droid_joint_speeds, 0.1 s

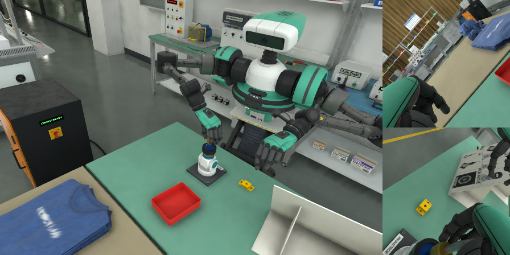R joints 101 48 -90 111 113 -60 -32, 419 -38 184, -1 -1 -100, -1 100 -1, 27, tips 15 24 124, 21 65 125, 4 68 125, -12 66 122, -28 72 110. L joints 42 77 -30 136 47 -56 37, 490 209 227, 41 -1 -91, -85 37 -38, 19, tips 15 -23 124, 15 -71 125, 6 -43 74, -10 -40 66, -22 -40 59. Torso joints 252. Base. Camera 1130 367 763, -68 -48 -55, -60 80 5

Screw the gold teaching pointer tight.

[0.00, 0.01, 0.00, 0.00, 0.00, 0.00, 0.00, 0.79, 0.000, 0.000, 0.000, 0.000, -0.014, 0.000, 0.000, -0.012, 0.000, 0.000, -0.016, 0.000, -0.003, -0.018, 0.000, 0.00, -0.01, 0.00, 0.00, 0.00, -0.01, 0.00, 0.80, 0.000, 0.000, 0.000, 0.000, 0.000, 0.000, 0.000, 0.000, 0.000, 0.000, 0.000, 0.000, 0.000, 0.000, 0.000, 0.000, 0.000, 0.000, 0.00]
